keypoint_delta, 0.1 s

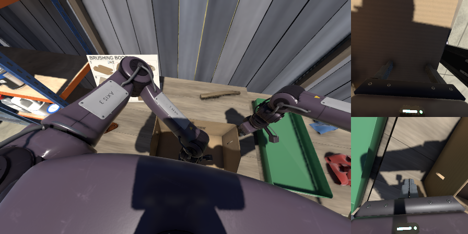R 356 581 231, 0 100 -1, -93 0 -38, 2. L 57 667 102, 0 100 0, -13 0 -99, 90. Base. Camera 682, 0 87 50, 100 0 0

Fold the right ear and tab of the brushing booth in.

R496500498495500496501500511 L500508500499501497500499506 B500500500
